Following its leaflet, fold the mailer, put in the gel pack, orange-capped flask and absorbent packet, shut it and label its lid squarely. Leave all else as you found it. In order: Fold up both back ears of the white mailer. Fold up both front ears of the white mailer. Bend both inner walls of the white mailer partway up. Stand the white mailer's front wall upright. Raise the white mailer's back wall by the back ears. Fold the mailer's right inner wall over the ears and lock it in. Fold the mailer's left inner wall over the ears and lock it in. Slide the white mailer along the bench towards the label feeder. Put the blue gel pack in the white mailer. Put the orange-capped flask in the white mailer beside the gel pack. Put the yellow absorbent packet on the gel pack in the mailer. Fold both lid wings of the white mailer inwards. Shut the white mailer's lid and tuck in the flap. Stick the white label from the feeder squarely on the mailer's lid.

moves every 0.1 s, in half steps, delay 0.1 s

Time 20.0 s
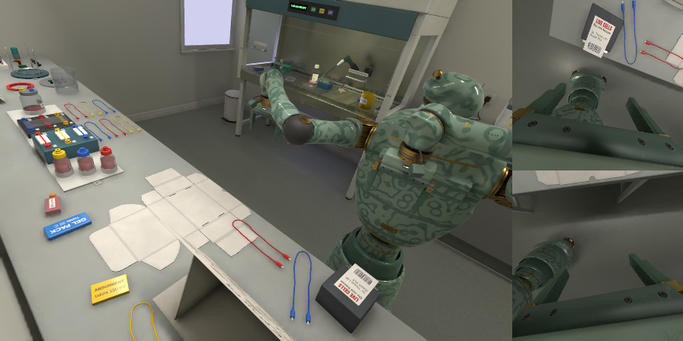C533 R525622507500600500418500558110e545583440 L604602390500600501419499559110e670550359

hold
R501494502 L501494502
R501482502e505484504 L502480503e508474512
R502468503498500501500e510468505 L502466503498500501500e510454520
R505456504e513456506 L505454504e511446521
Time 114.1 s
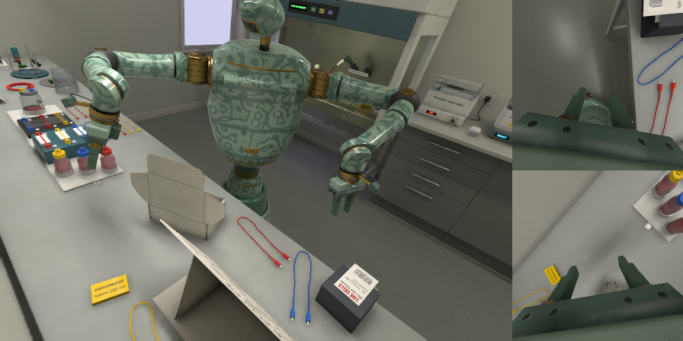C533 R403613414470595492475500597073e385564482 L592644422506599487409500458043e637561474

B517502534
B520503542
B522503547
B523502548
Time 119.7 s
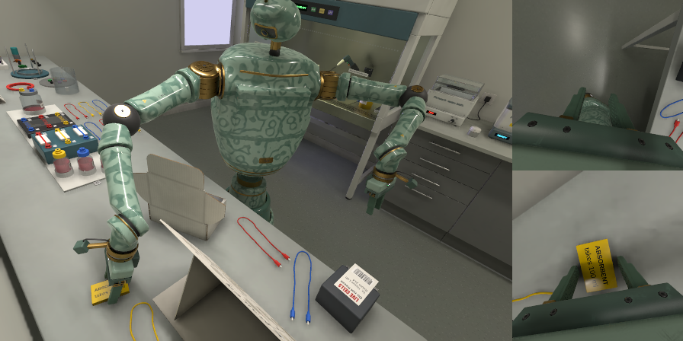C533 R429674356473595485450500587067e421583422 L623644428509599489423500436043e653561491

R500500500500500500497
hold
R500500500500500500497
hold
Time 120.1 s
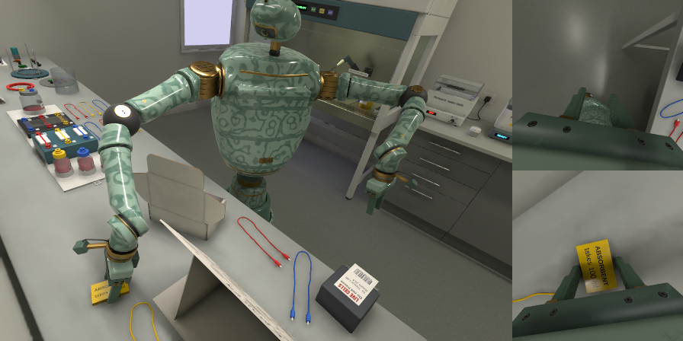C533 R429675356473595485450500587061e421583422 L623644428509599489423500436043e653561491

R501498502500500500497
hold
R498498501500500500497
hold
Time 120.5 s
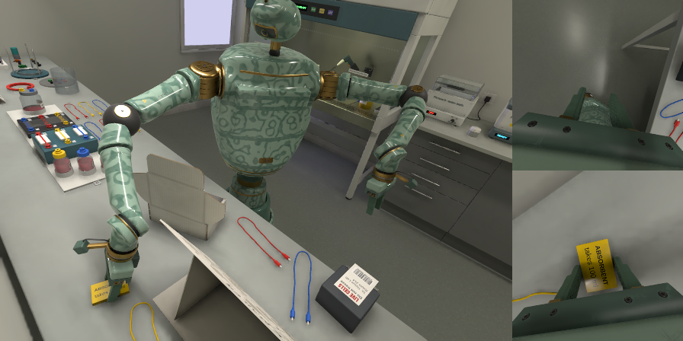C533 R429674356473595485450500587055e421583422 L623644428509599489423500436043e653561491

R500500500498500501497
Re502494499
hold
R500500500499500498497
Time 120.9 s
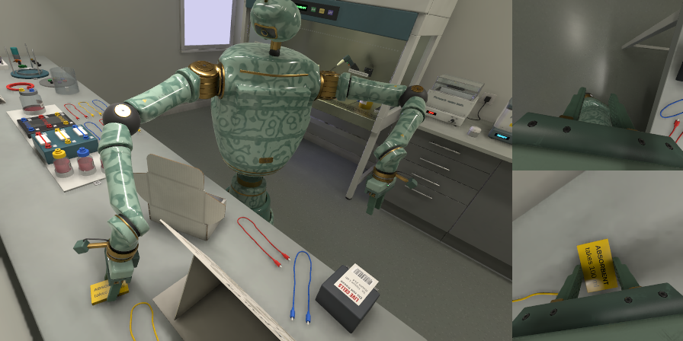C533 R429674356473595485450500587054e422583422 L623644428509599489423500436043e653561491

hold
hold
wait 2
R499446503
R500394504502498499500
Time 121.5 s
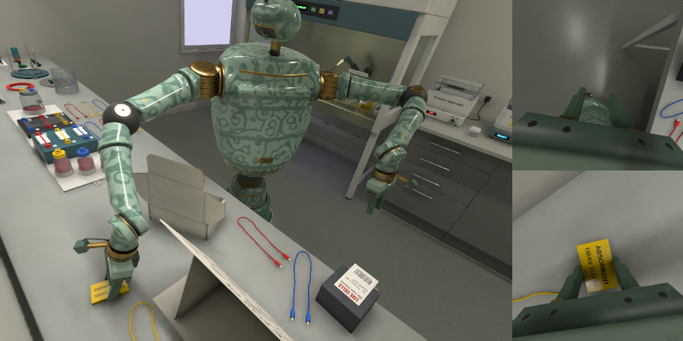C533 R429674356473595484450500587054e421583422 L623644428509599489423500436043e653561491

R503372508502490499500
R505372511500482500500
R503374512500478500500
R503374515502476499500e463458536
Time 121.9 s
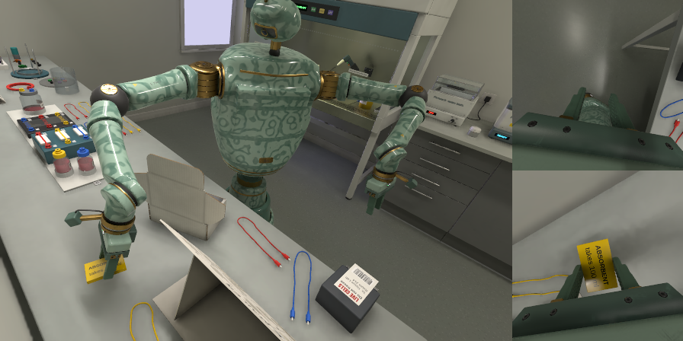C533 R429650358474595482444500583054e412572428 L623644428509599489423500436043e653561491

R503374515502476499500e472460530
R505372516500476500500e477466527
R505374516501476502500
R504376517501476502500
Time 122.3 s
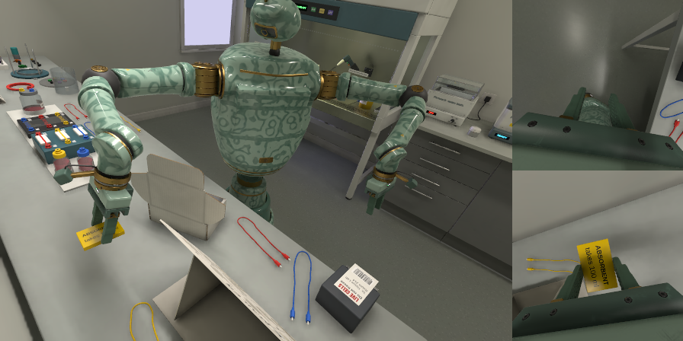C533 R430622361478595478430501571054e405564436 L623644428509599489423500436043e653561491

R504374514500474500500
R508376519502474499500
R526386536502472499500
R548404552500470500500
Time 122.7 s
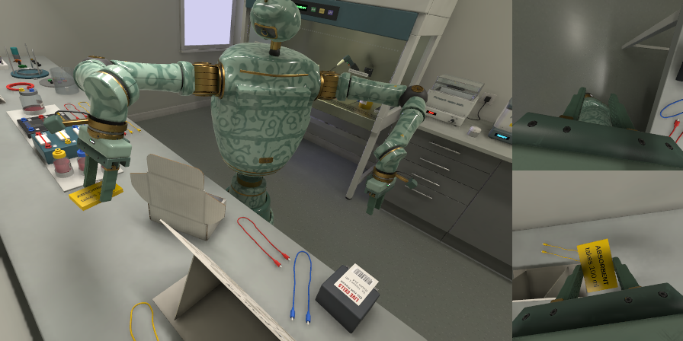C533 R431596364483595474418500557054e403559439 L623644428509599489423500436043e653561491

R568438568501470502500
R584470579501472502500
R593490585500474500500
R594498587502474499500
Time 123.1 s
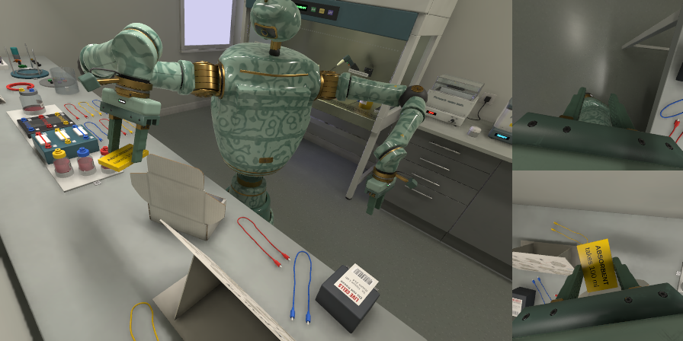C533 R445582378488595471407500538054e402555441 L623644428509599489423500436043e653561491

R595498588502474499500e512476492
R595500588502474499500e518466488
R596510586502474499500e525468479
R598524577502474499500
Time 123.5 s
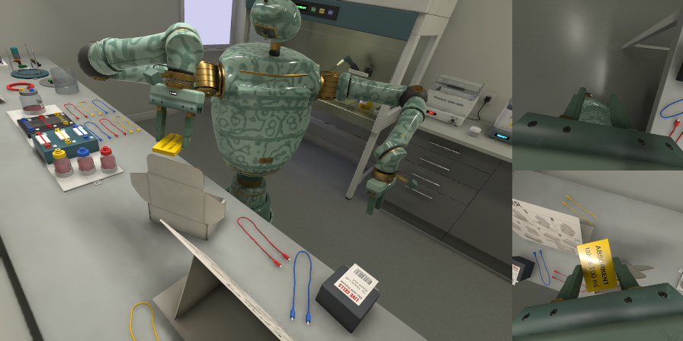C533 R465581397494595469402500519054e404550440 L623644428509599489423500436043e653561491

R596546564502472499500
R592568550502472499500
R586584537502474499500
R583592529502474499500
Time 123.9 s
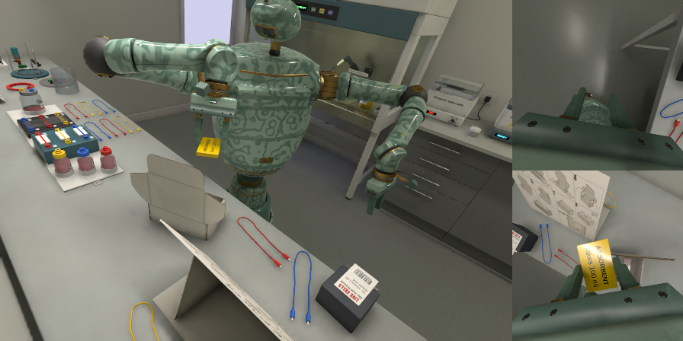C533 R486591410499595469400499500054e413546431 L623644428509599489423500436043e653561491

R581594526501474497500
R580596527501474497500
R580596527501474497500
R576588525501476497500
